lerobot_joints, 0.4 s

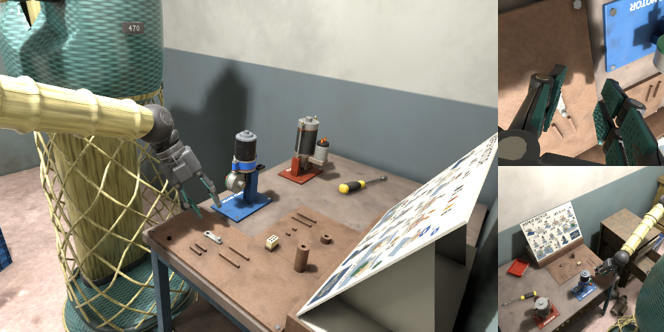R joints 77 41 60 132 24 58 -35, 510 -28 62, 39 31 -87, 42 77 47, 44. Torso joints 821. Base. Camera 1003 -466 490, -57 69 -43, 75 66 6
{"j1.pos": 77.0, "j2.pos": 41.4, "j3.pos": 59.8, "j4.pos": 132.2, "j5.pos": 23.9, "j6.pos": 58.2, "j7.pos": -34.7, "grip.pos": 39, "t1.pos": 820.8, "forward.pos": 0.0, "left.pos": 0.0, "turn_left.pos": 0.0}

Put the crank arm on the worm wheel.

{"j1.pos": 88.0, "j2.pos": 35.8, "j3.pos": 53.8, "j4.pos": 127.2, "j5.pos": 46.9, "j6.pos": 53.1, "j7.pos": -54.6, "grip.pos": 39, "t1.pos": 820.6, "forward.pos": 0.0, "left.pos": 0.0, "turn_left.pos": 0.0}
